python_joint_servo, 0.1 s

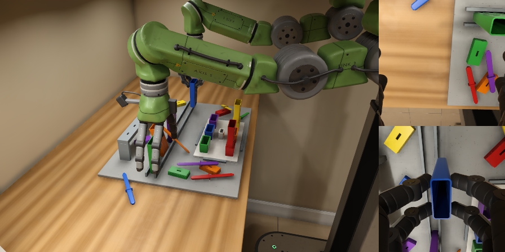R joints -3 -7 72 43 129 136 -47, 534 -171 138, 1 0 -100, -100 0 -1, 15, tips 18 -16 146, 18 15 145, -18 15 145, -18 -16 145. L joints 12 -10 77 39 129 136 -153, 517 289 142, 0 0 -100, 0 -100 0, 126, tips 18 74 147, 18 -74 147, -18 -74 147, -18 74 147. Torso joints 813. Base. Camera 297 865 549, 21 -85 -49, -97 -24 0
right.servo_j([-0.061, -0.123, 1.251, 0.750, 2.248, 2.375, -0.828])
right.gripper.move(0.015)
right.move_thumb(0.018, -0.016, 0.146)
right.move_index(0.018, 0.015, 0.145)
right.move_middle(-0.018, 0.015, 0.145)
right.move_ring(-0.018, -0.016, 0.145)
left.servo_j([0.207, -0.167, 1.340, 0.688, 2.254, 2.369, -2.666])
left.gripper.move(0.126)
left.move_thumb(0.018, 0.074, 0.147)
left.move_index(0.018, -0.074, 0.147)
left.move_middle(-0.018, -0.074, 0.147)
left.move_ring(-0.018, 0.074, 0.147)
torso.move(0.813)
base.move(0.000, 0.000, 0.000)

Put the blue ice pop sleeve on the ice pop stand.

right.servo_j([-0.165, -0.214, 1.329, 0.798, 2.192, 2.453, -0.779])
right.gripper.move(0.000)
right.move_thumb(0.018, -0.003, 0.140)
right.move_index(0.018, -0.004, 0.137)
right.move_middle(-0.018, -0.006, 0.136)
right.move_ring(-0.018, 0.005, 0.137)
left.servo_j([0.207, -0.164, 1.338, 0.688, 2.255, 2.368, -2.665])
